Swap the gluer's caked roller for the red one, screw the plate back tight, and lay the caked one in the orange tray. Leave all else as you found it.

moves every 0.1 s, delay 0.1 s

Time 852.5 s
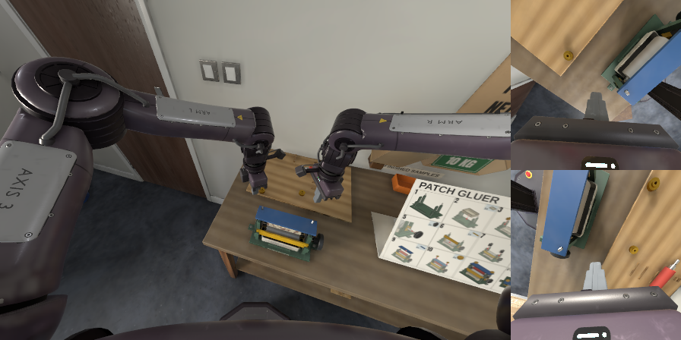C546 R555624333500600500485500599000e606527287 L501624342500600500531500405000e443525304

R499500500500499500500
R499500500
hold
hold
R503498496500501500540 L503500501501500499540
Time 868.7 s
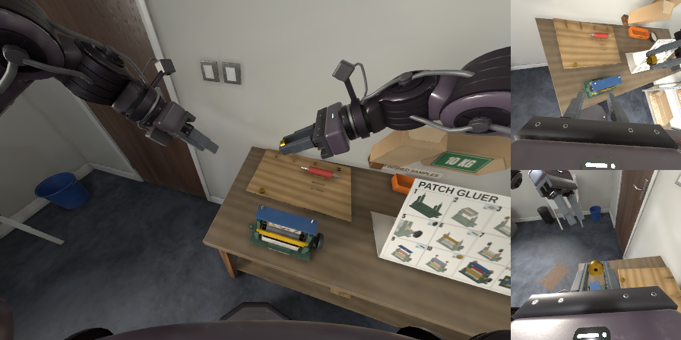C546 R518560328426562525532500595026e625526258 L473563330554582518571466439044e384540277

R512508499493500479500 L484506499502517522500e521445498
R514510499492500476500 L482507499500520524500e530440497
R515509499491500474500 L481507499499522524500e538442497
R515508499491500473500 L480506499498522524500e543449497
R514508498492500474500 L483504498497517519500e539462498
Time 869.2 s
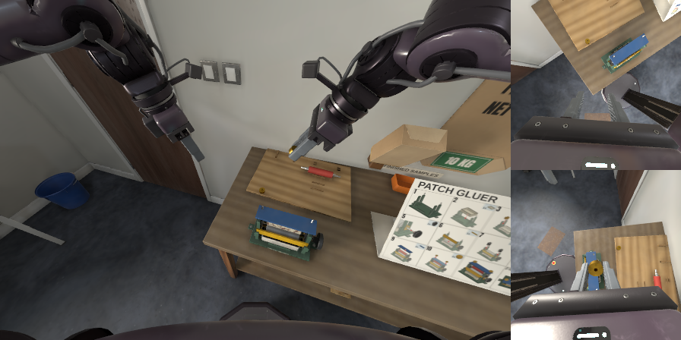C546 R525565328459590513531500595026e610506266 L465567330520598506552494415044e397510274

R514507498492500476500 L489502498497511512500e530474498
R511504498494500481500 L494501498498506506500e518486499
R507502499496500487500
R504501499498500493500
hold
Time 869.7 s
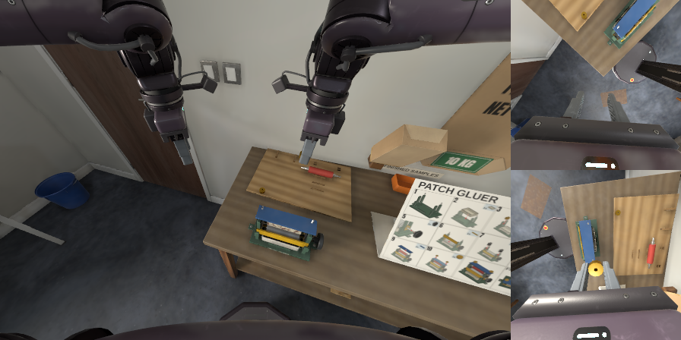C546 R532568328498600501532500595026e586491271 L459568330500600500535500407044e410497272

hold
R502499498500500500500
hold
hold
L500500499
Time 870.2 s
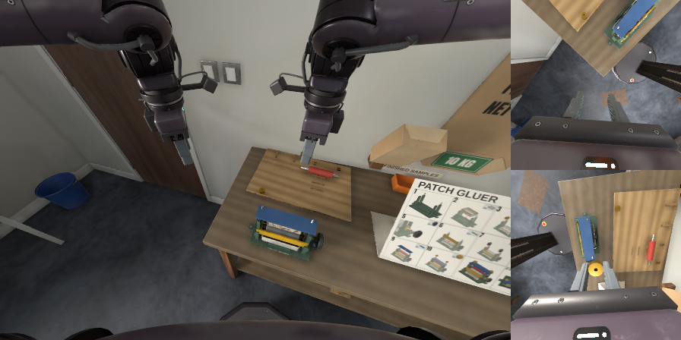C546 R532568328500600500532500595026e585491271 L459568330500600500536500407044e410497273

hold
R500500499 L500500499
hold
hold
R503504500
R506511502
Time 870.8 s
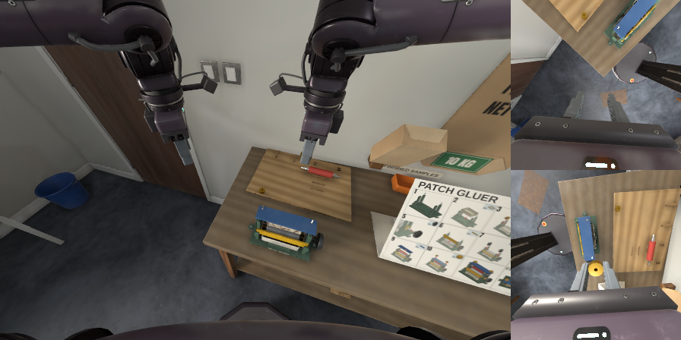C546 R532569328500600500532500595026e585491272 L459569330500600500536500407044e410497273

R511521506
R516530510
R520539513500499500500
R523544515e512523519
R524546516501499500500e515529522
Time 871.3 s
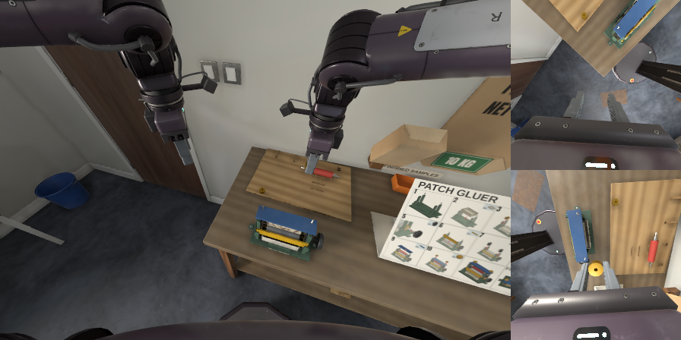C546 R540585334500600499531501595026e589496277 L459569330500600500536500407044e410497273

R524546516e517534522
R524547515e515536521
R523547515e512536519
R522546515501499500500e511537517
R521546514e509538515
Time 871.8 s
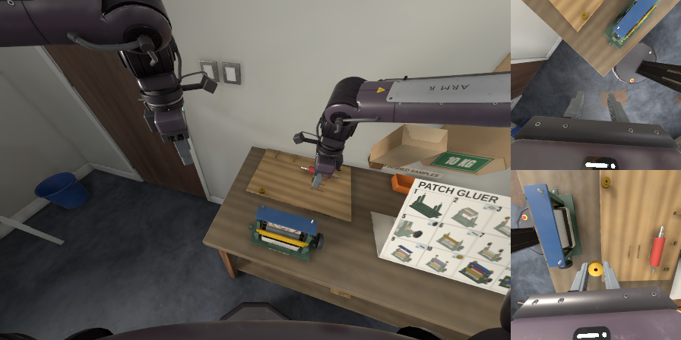C546 R553612343500600500530500595026e597515287 L459569330500600500536500407044e410497272

R517546510e505535513
R511544507e502533512
R505543503e500532511
R502543500e496528511
R500541499500500500500e494524510
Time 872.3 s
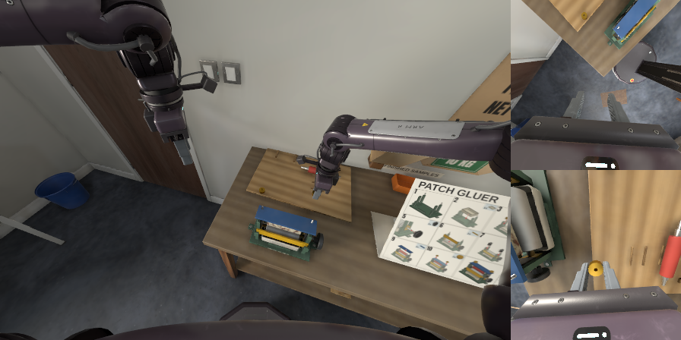C546 R560637348500600500529500596026e601533294 L459568329500600500536500407044e410497272

R499538499e492523510
R499531499e492517508
R500521499
R500513499
R500508498500500500516
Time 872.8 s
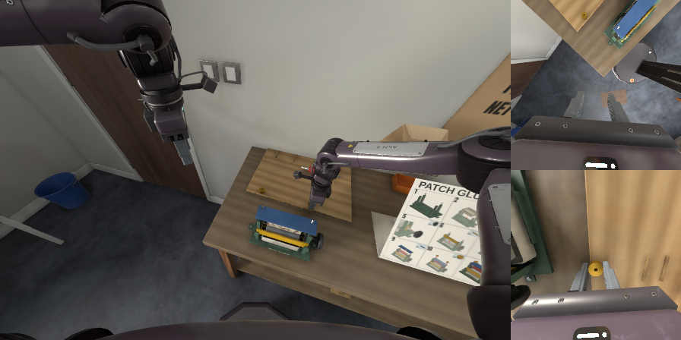C546 R560655348500600500529500596026e598544298 L459568329500600500536500407044e410497272

R500504499
hold
hold
hold
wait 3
R499493499501500500497
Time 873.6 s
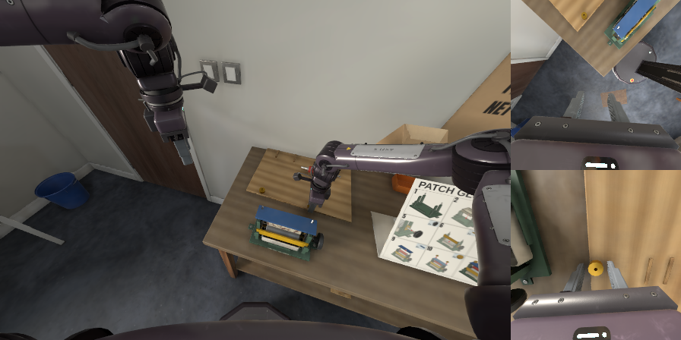C546 R560657348500600500529500596042e598545298 L459568329500600500536500407044e410497272

R499486499
R495475501500500500500
R488468503
R472475510
R456488517
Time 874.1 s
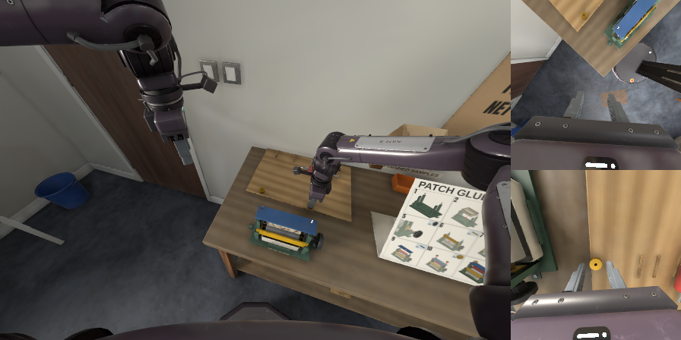C546 R558647349500600500529500596039e598540297 L459568329500600500536500407044e409497272

R448496520
R446498521
R447499520
R449499519
R451499518
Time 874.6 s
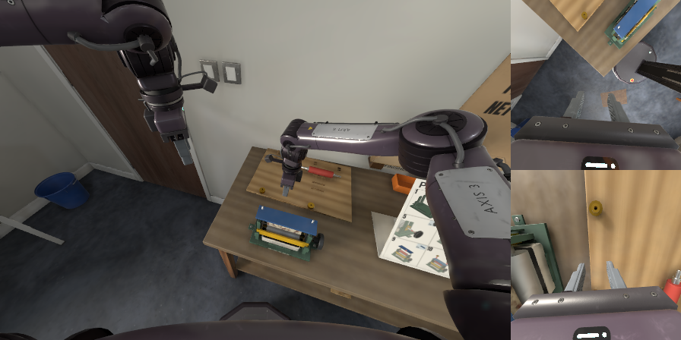C546 R531644360500600500529500596039e574543307 L459569329500600500536500407044e410497272

R455500517501500501500
R468502512502500503500
R481504507502500505500
R493505503502500504500
R499507500
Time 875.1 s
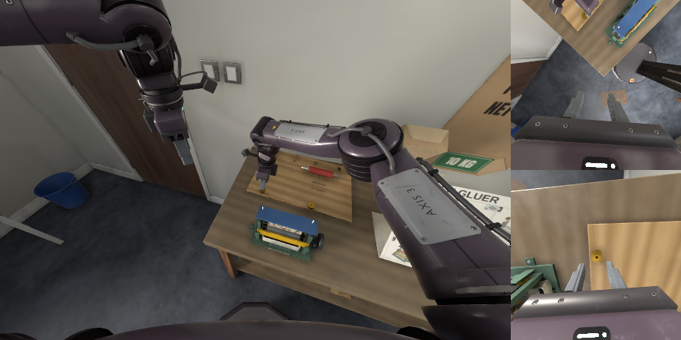C546 R510645368496600501530500596039e554548309 L459569329501600500536500407044e411497272

hold
R500501499500500501500
R500499499
hold
hold
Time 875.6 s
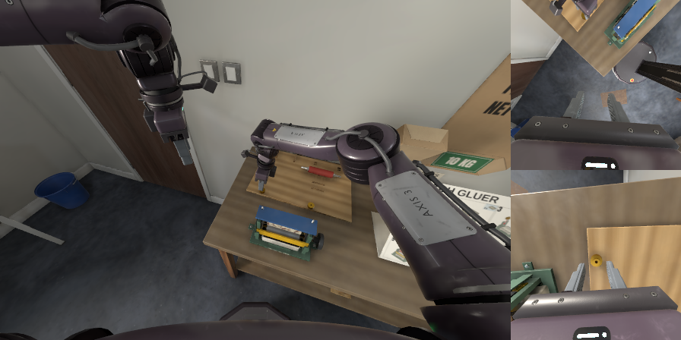C546 R509647369494600502529500596039e554550310 L459569329500600500536500407044e410497272

hold
hold
R502499498
hold
R502498498
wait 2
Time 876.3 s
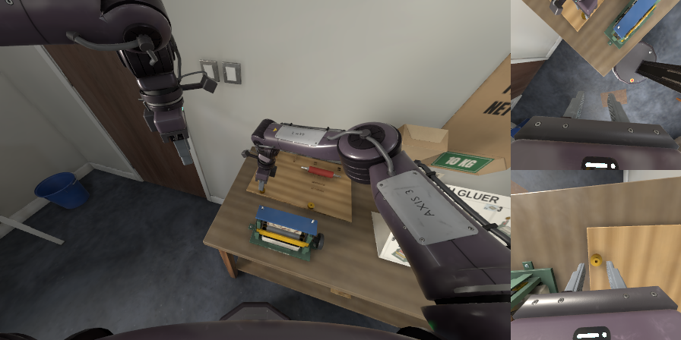C546 R509647368494600502529500596039e554549310 L459568329500600500536500407044e410497272

R501500498
R501501498
R501502498
R502503498
R502504498
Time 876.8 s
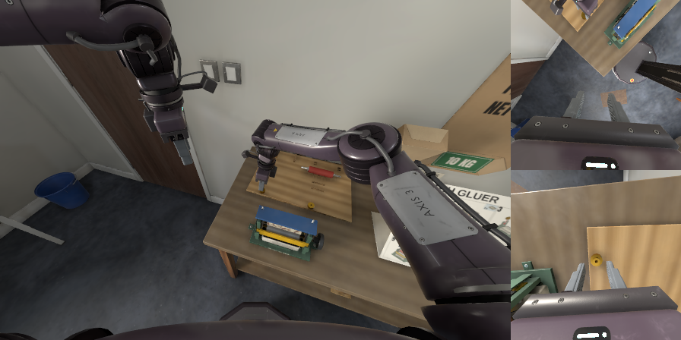C546 R510648368494600502529500596039e554550310 L459568329500600500536500407044e410497272

R502505499
R501505499
R501504498
R501504498
R501504498
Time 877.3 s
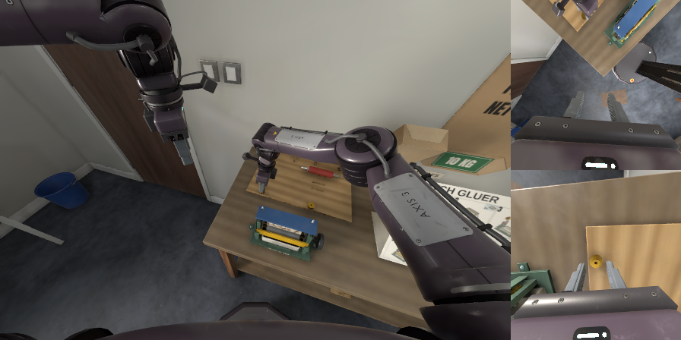C546 R510651368494600502529500596039e554552309 L459569329500600500536500407044e410497272

R501504499
R501504499
R500505498
R500505498
R501504498
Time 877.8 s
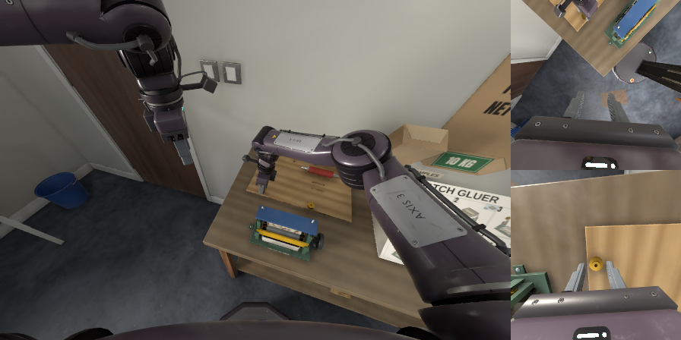C546 R510654368494600502529500596039e553553309 L459568329500600500536500407044e410497272

R501504499
R501504499
R501504498
R501504498
hold
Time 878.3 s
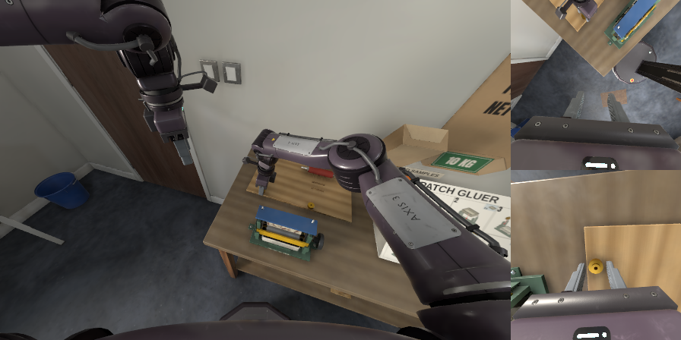C546 R510656369494600502529500596039e552555309 L459568329500600500536500407044e410497272

hold
hold
R501499498500500500461
hold
hold
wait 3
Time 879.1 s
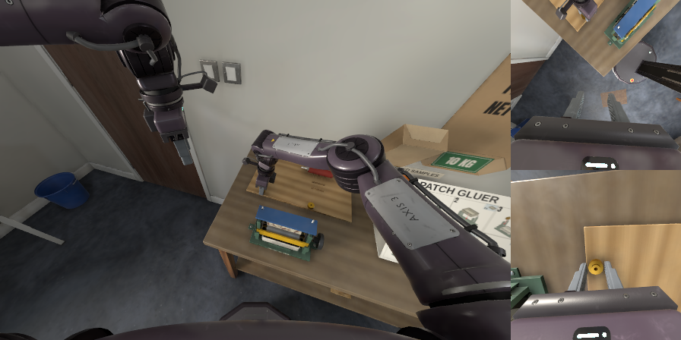C546 R510657369494600502529500596027e551556309 L459568329500600500536500407044e410497272

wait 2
R501497498
R501494498
R501487499
R501479498
R502475498
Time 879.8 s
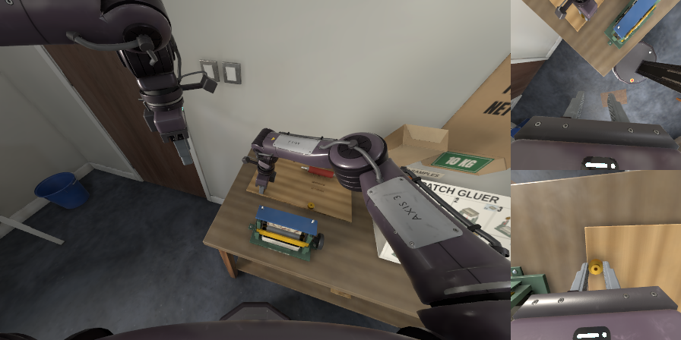C546 R509654369494600502529500596026e552554309 L459569329500600500536500407044e410497272

R502474498
R501478498
R501485499
R501492499
R501496498
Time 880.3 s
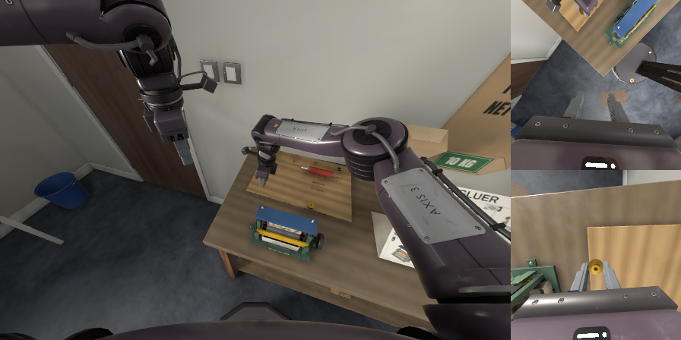C546 R510643369494600502529500596026e555547310 L459568329500600500536500407044e410497272

R501498498
hold
hold
hold
R501495498 L502499498501507498494e501497498
R501490498 L504498498501516495500e499495493
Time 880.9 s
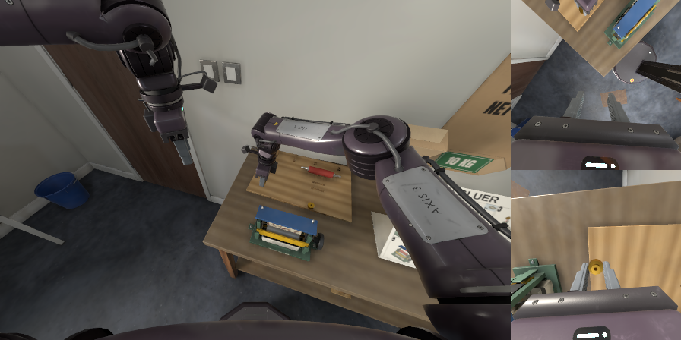C546 R510642369494600502529500596026e555546309 L459568329500600500536500407044e410497272

R501482498 L506496498502526491500e492500491
R500473498 L508495498504535488500e484506492
R500464498500501501500 L508494499507540486500e479512495
R501458496500502502500 L508494499509541486500
R503455491499506505500 L509495499511540486500
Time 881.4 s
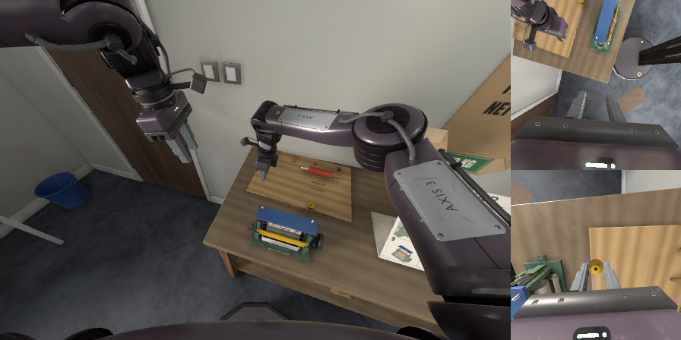C546 R509630368494600502530500595026e557540309 L462567329519598501483504402038e403499267

R504455487499510509500 L510494498513539486500e479521500
R505458482497515515500 L510493498515539486500e479525501
R505460477495519519500 L509493499518538486500e482520497
R506461475493521521500 L509494499520536487500e484516493
R505461474492521521500 L509493498522535487500e486516493
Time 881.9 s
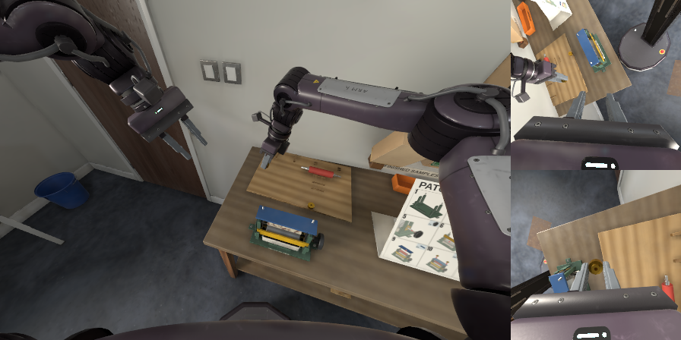C546 R511607361473596502550512586026e580532304 L467564329546589502426539445038e391509264

R505462474490520521500 L508493498524535486500e486517493
R505461475488519521500 L507493499525533486500
R505461475487518522500 L507493499527531486500e487522497
R505461475486517522500 L507493499529530486500
R506460475484516521500 L507493499531528487500
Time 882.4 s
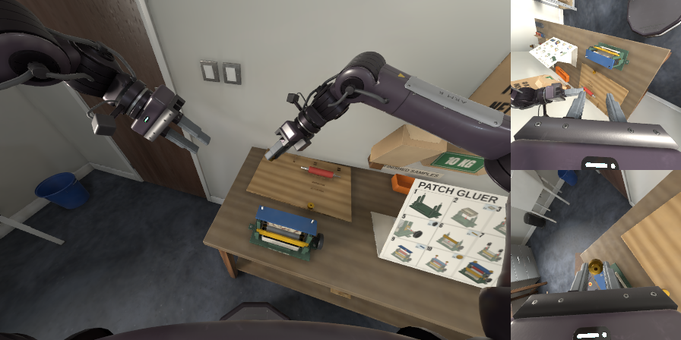C546 R513585348438579502565550557026e607540291 L471560329569573502429567522038e382520259

R506460475483515521500e528514469 L507492498533527487500
R506460475482513522500 L507492498534525486500
R504460475481511522500 L507492499534522486500
R498464479483509522500 L509492499534519485500
R490470484486506523500 L513492499534516483500
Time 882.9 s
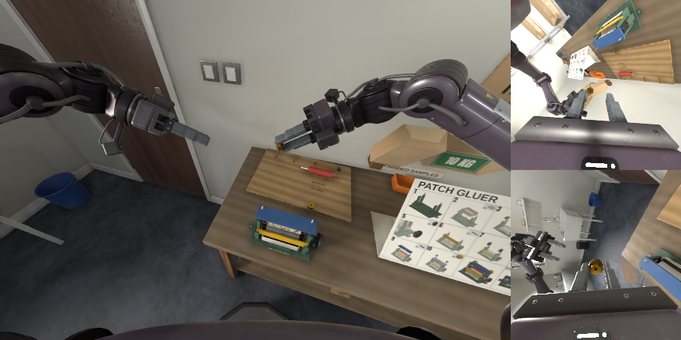C546 R516563335413548502548586517026e623549273 L475556330586551503471544585038e376530255

R480478489490503523500 L519492500530511481500
R472485494495501522500 L524492500524507479500
R472491498498500519500 L527492500514504479500e503506514
R476495500500500515500 L526494500506501481500
R484497499500501510500 L520495499502500486500
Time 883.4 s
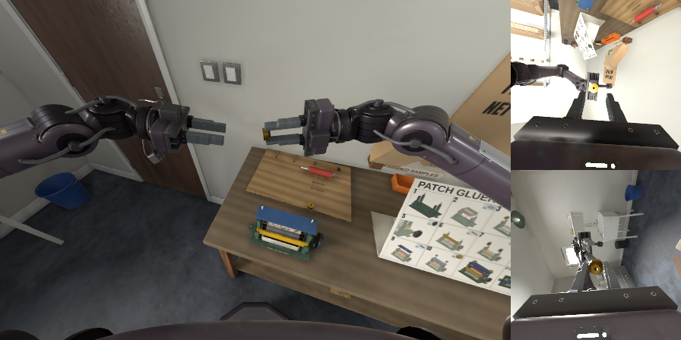C546 R505552330401511501511599500026e625559268 L486552330599515503497501600038e375538258

R491498498500501506500 L512496498500500491500
R496498497 L506497497500500495500
hold
R500500499
hold
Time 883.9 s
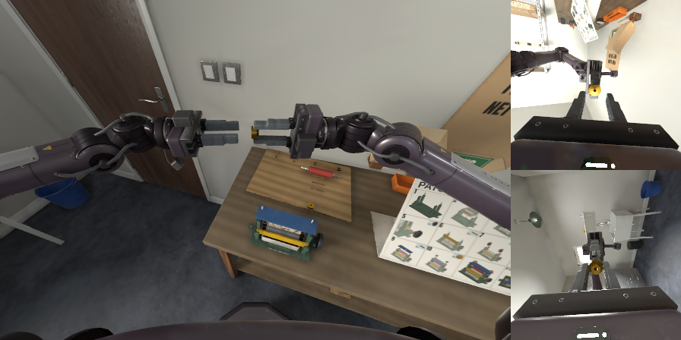C546 R500551330400500502500600500026e623563270 L492551330600500503497500600038e377540262

hold
hold
R499499499
R499500499
hold
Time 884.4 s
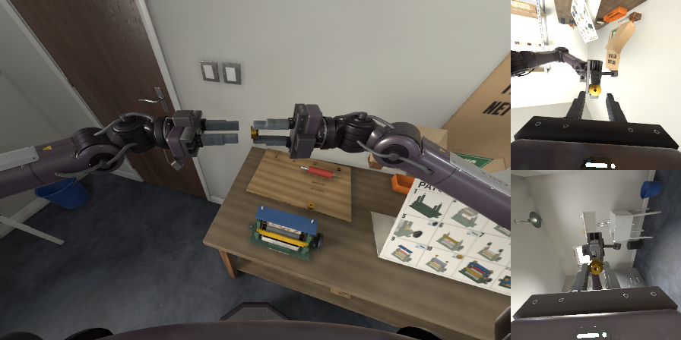C546 R500551330400500502500600500026e623563270 L492551330600500503497500600038e377540262

hold
hold
L504500498
L509500498
L513500498
L515500498
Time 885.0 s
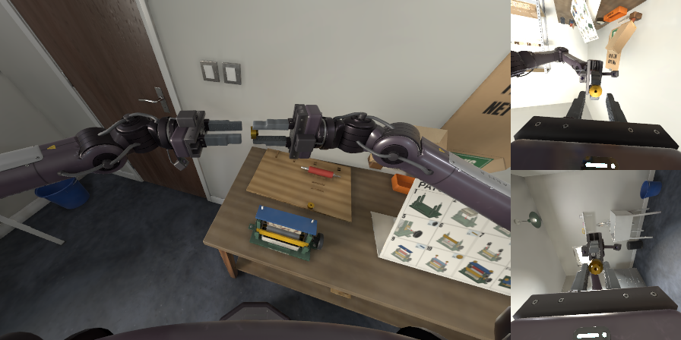C546 R500551330400500502500600500026e623563271 L495551330600500503497500600038e377539263

L514500498
L512500499500500500476
L510499499
L508499499
hold
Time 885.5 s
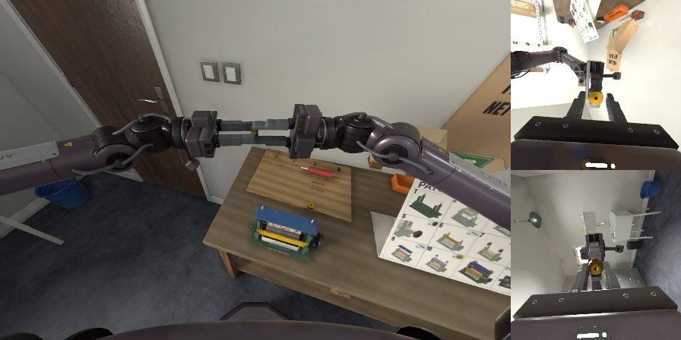C546 R500551330400500502500600500026e623563270 L501551330600500503497500600038e380538268

hold
L500499498500500500490
L500499498500500500490
R500499499 L500500498500500500490
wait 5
R500499499500500500512
hold
hold
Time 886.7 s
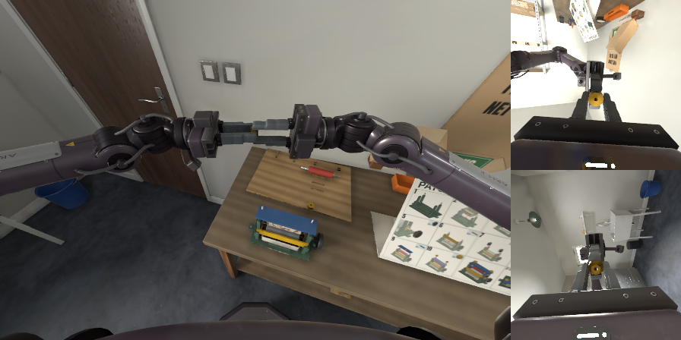C546 R500552330400501502501600500026e623563271 L502551330600500503497500600027e380538269

hold
hold
hold
R503499498
R508499498
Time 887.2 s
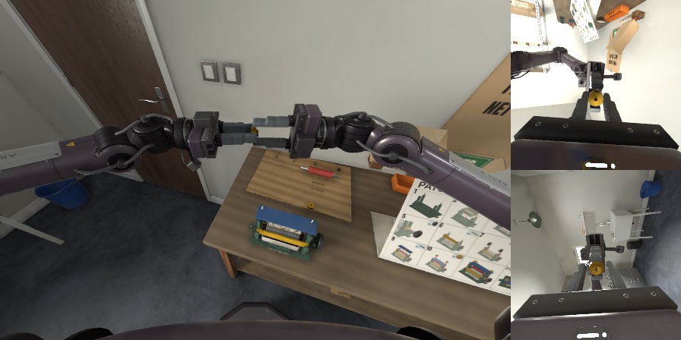C546 R500551330400500502500600500038e623563271 L502552330600500503497500600027e380538269

R516500499
R524500499500500498500
R526503499499500491500 L497499499
R523508499498500482500 L492499499
R520511499497500476506 L484499498500500501500
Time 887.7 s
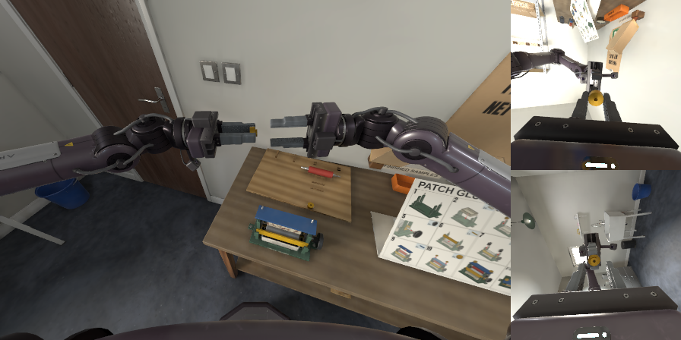C546 R511553330401510502510599499038e626560264 L501551330600500503497500600027e380538268

R517512499497500473500 L475500498500500503500
R516512499497501472500 L474503498500500509500
R518512499497502471500e488472523 L480508499500500519500e498485488
R520512498497502471500e485469524 L485511499500500525500e503476494
R521511498497502472500e482464522 L488512499499500528500
